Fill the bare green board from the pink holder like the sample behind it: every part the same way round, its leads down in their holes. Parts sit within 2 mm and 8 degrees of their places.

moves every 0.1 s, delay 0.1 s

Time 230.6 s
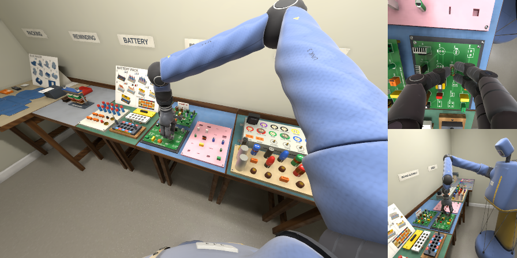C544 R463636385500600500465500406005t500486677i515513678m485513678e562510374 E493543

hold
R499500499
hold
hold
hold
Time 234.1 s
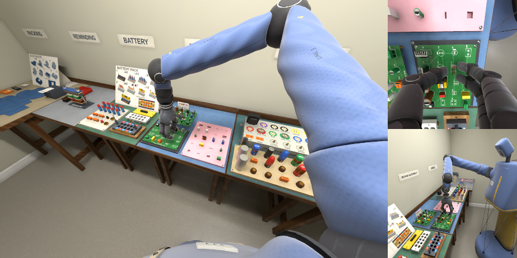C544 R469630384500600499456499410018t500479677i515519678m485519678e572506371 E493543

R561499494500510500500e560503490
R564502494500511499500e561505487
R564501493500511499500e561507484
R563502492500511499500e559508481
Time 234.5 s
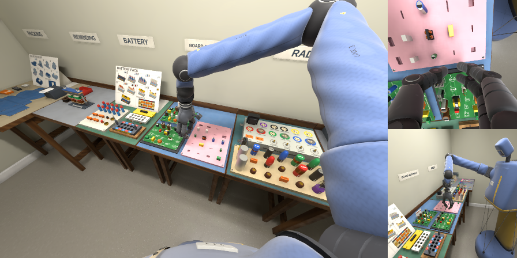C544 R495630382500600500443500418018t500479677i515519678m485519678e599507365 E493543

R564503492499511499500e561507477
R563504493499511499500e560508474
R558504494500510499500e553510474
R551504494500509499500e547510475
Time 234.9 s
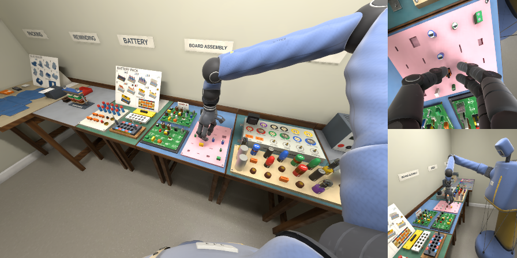C544 R523632379500600500430499429018t500479677i515519678m485519678e625511354 E493543

R540503495500507499500e536509479
R528502497500505499500e524507485
R515501498
R506500498500501499500
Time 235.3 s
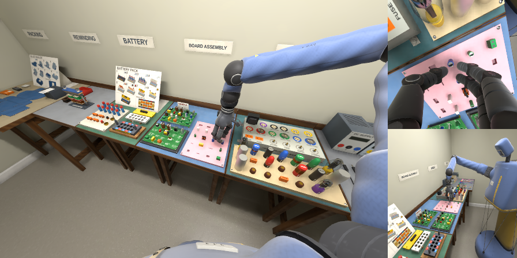C544 R539634377499600500424500435018t500479677i515519678m485519678e636513346 E493543

R501500499
hold
R499499499
hold
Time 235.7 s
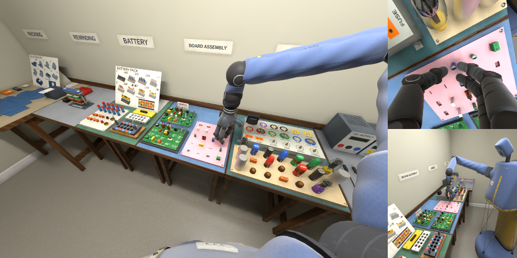C544 R540634377500600500423500436018t500479677i515519678m485519678e636514346 E493543

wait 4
R500503498
R501507498501500500500
R500510498
R500511499
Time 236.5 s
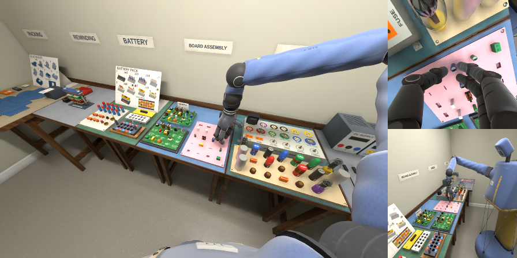C544 R540637377500600501423500436018t500479677i515519678m485519678e637516347 E493543

R499507499
R499503499
hold
hold
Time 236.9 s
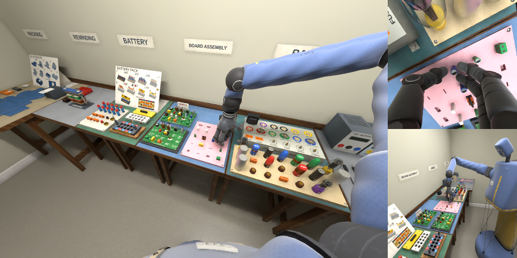C544 R540640377500600501423500436018t500479677i515519678m485519678e637517348 E493543

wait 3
Rt500506500i500495500m500494500
hold
Rt500506500i500494500m500494500
Rt500506500i500494500m500494500
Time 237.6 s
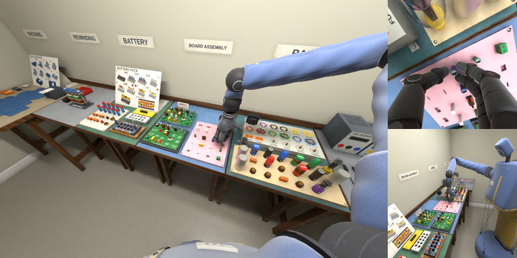C544 R540640377500600501423500436009t500484677i515515678m485515678e637517348 E493543

Rt500506500i500494500m500494500
Rt500502499i500499499m500498499
Rt500504497i500498498m500498498
hold
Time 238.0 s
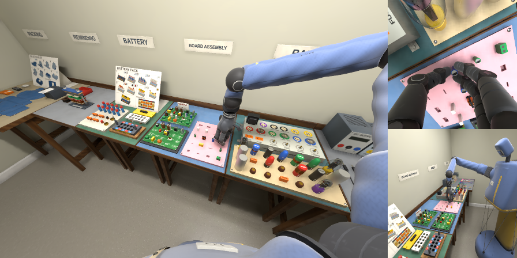C544 R540640377500600501423500436004t500486678i515513679m485512679e637517348 E493543

R499493499t500505498i500496499m500496499
R498482499
R491474501500495500500e495485498
R479473504500488500500
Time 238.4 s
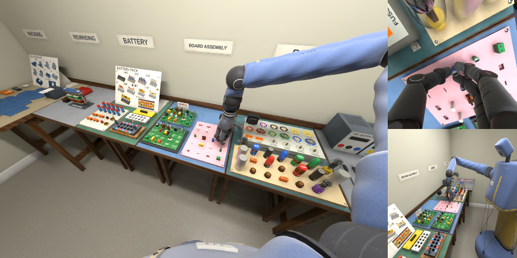C544 R540635377500600501424500435002t500487676i515513678m485511678e636513347 E493543

R463479507500479499500
R448490511500470499500e453488526
R439497513499465500500e444490529
R437499514499463500500e443491527
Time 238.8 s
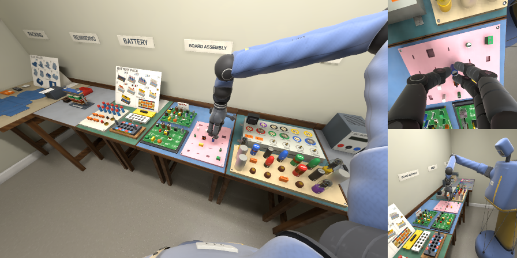C544 R522629381501600500452501412002t500487677i515513678m485511678e616506357 E493543

R438498513500463501500e443494524
R438498512501463501500e442496521
R439498512501463501500e443496517
R438498513500463501500e442496514
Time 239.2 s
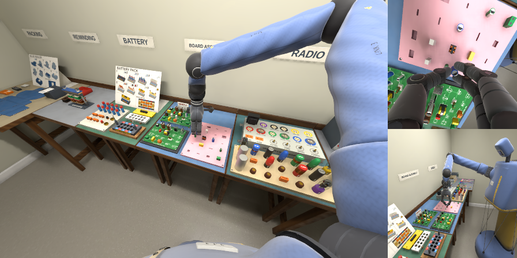C544 R495629387501600500507500400002t500487677i515513678m485511678e589503366 E493543

R443500512500466501500e446498511
R449503511500470501500e451499508
R461507508501477501500
R474510505501484501500
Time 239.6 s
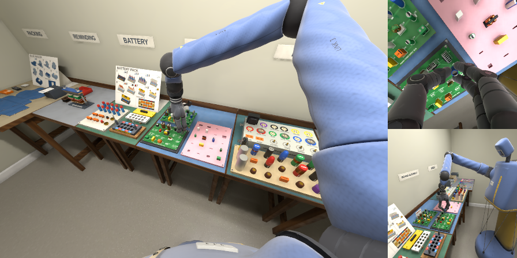C544 R472630393501600499553498415002t500487677i515513678m485511678e567501370 E493543

R485512503501490501500
R493511501501496501500
R497508499
R499503499
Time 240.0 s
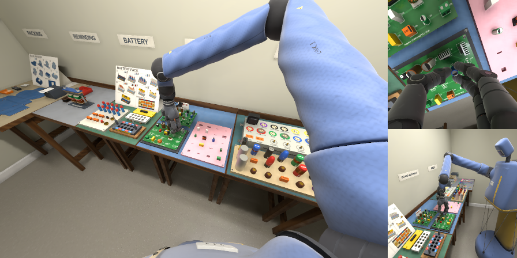C544 R466635394500600499564499423002t500487677i515513678m485511678e562504372 E493543

R499500499
hold
hold
R500499499
hold
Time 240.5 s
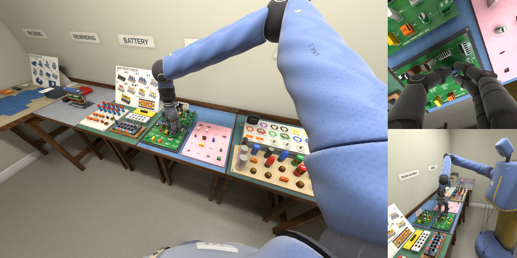C544 R466636394500600500563500423002t500487677i515513678m485511678e563505372 E493543

hold
hold
R499500499499501499500
R499502499498502498500
R499505499499502498500
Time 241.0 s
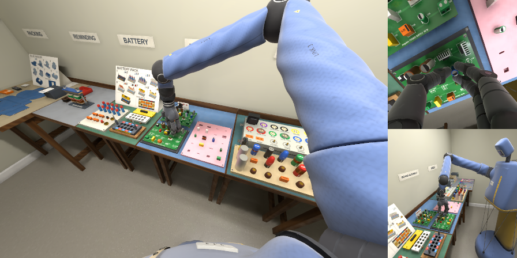C544 R466637394501600498562498422002t500487677i515513678m485511678e561505372 E493543

R499507499
R500506498
R500503498
hold
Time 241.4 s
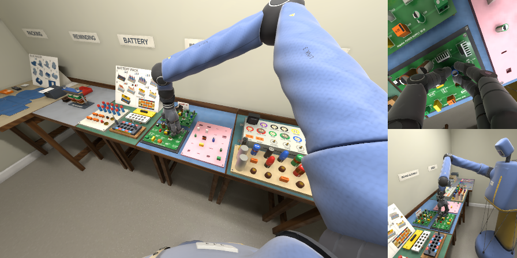C544 R466639394502600498561497421002t500487677i515512678m485511678e561507373 E493543

R499500499
hold
hold
hold
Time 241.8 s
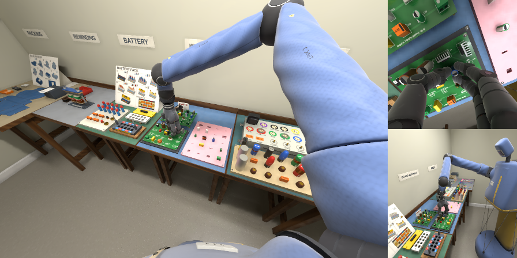C544 R466639394502600498562497421002t500487677i515512678m485511678e560507373 E493543

Rt500503499i500497499m500498499
Rt500499499i500501499m500502499
Rt500495500i500505500m500506500
Rt500494500i500506500m500507500
Rt500494500i500506500m500507500
Rt500497500i500503500m500503500
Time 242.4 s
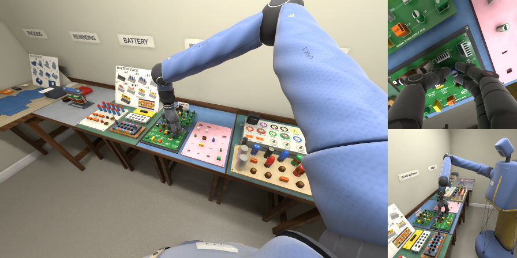C544 R466639394502600498562497421012t500482676i515517678m485516678e560507373 E493543

Ri500501500
hold
R499496499
R499490499
R500484499
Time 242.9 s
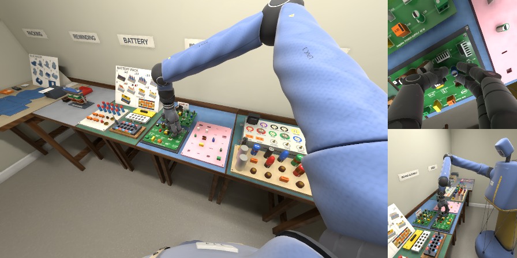C544 R466639394502600498562497421016t500480676i515519678m485518678e561506372 E493543

R500480499500499500500
R507482497500495500500
R519489494500488500500
R534495491500478500500e529487492
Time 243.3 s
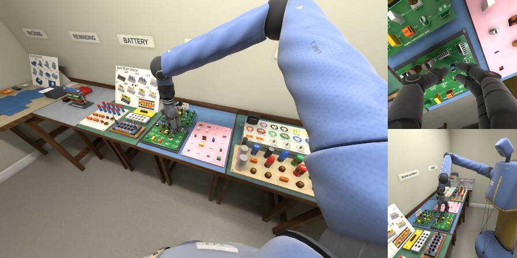C544 R469631394502600498566498425016t500480676i515519678m485518678e566501370 E493543

R548498488500469501500e540484488
R557498486500463501500
R559498485500462500500
R560499485500461500500
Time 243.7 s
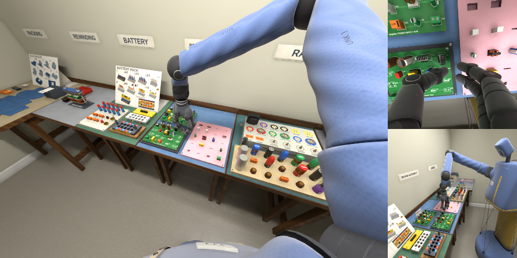C544 R490631389501600500593499464016t500480676i515519678m485518678e586494364 E493543

R559500485499461500500e551491480
R554501486499465500500e551503483
R547502488500469500500e553519487
R537503490500475500500e547528491
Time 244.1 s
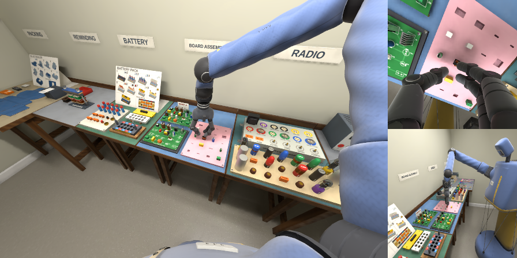C544 R515632383500600500598500519016t500480676i515519678m485518678e610496356 E493543

R525503493499483499500e532524495
R514502496499490499500
R505501498500495499500
R501500498
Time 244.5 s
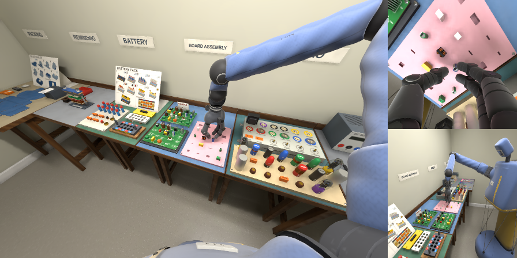C544 R525633380500600500591500541016t500480676i515519678m485518678e618501353 E493543

hold
hold
hold
hold
hold
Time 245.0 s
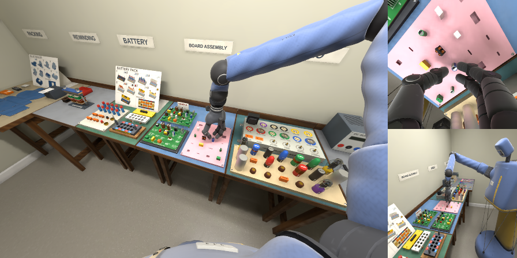C544 R525634380501600500591500542016t500480676i515519678m485518678e619501353 E493543

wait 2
R500503499t500499500i500501500m500501500
R500507499
R500510499
R499511499t500499500m500501500
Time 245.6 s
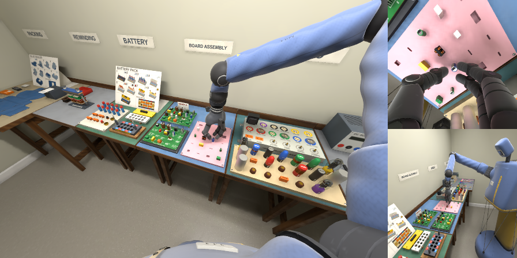C544 R525636380501600500591500542017t500479676i515519678m485519678e618503354 E493543

R499508499
R499503499
hold
hold
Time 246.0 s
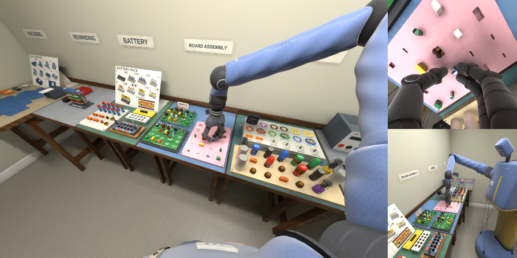C544 R525639380501600500591500542019t500479676i515520678m485520678e618505355 E493543

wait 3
Rt500505500i500495500m500495500
hold
Ri500495500m500495500
Rt500505500i500495500m500495500
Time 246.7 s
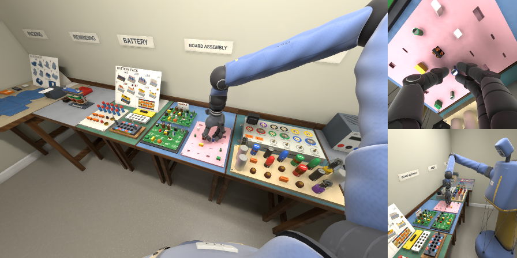C544 R525639380501600500591500542011t500483676i515516678m485516678e618505355 E493543

Ri500495500m500495500
Rt500505500i500495500m500495500
Rt500501499i500499499m500499499
Rt500503499i500498499m500498499
R499495499
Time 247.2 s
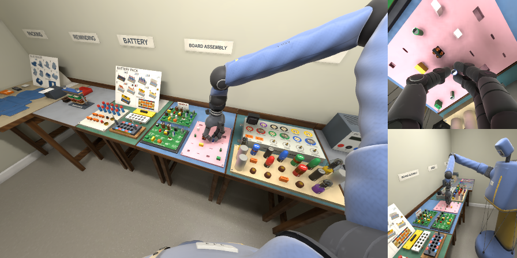C544 R525639380501600500591500542004t500486677i515512678m485513678e618505355 E493543

R498488499500501500500i500498499
R492480501500506500500t500502499
R482474503500515500500e489487500
R470477504500525500500e477490507
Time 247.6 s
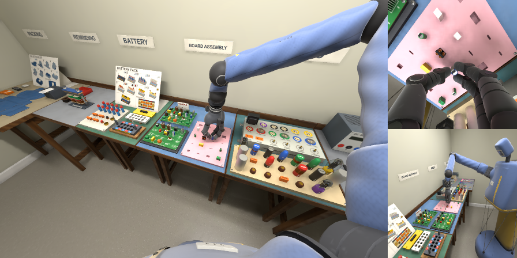C544 R522632381500600500595500531004t500486677i515512678m485513678e616501354 E493543

R459486506500535500500e469498515
R453494508500541500500e463505519
R452498508500543500500e461509520
R451499507500544500500e461512520
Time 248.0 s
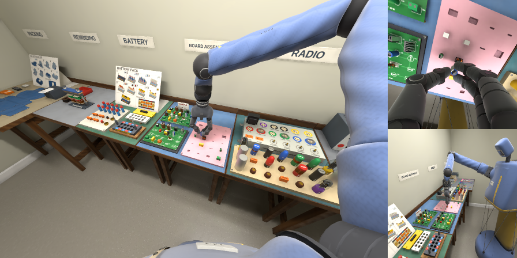C544 R503628385500600499596499474004t500486677i515512678m485513678e600501362 E493543

R451500507500544500500e460514519
R453504507501542500500e461516517
R457507506501538500500e465517515
R465509505501531500500e472518513
